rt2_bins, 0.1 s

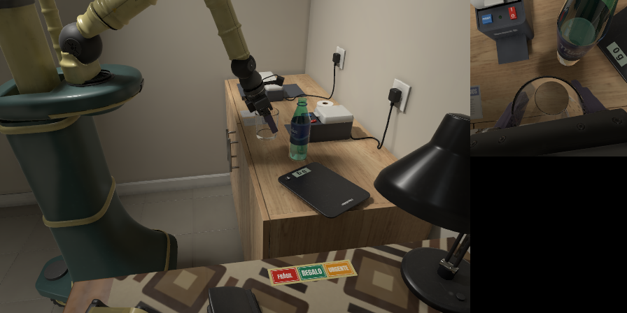R 619 -53 909, 40 3 -92, 7 -100 0, 78. Camera 406 -1001 1377, 8 85 -52, 99 -11 -4

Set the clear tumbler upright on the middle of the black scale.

0 128 128 128 128 128 128 87
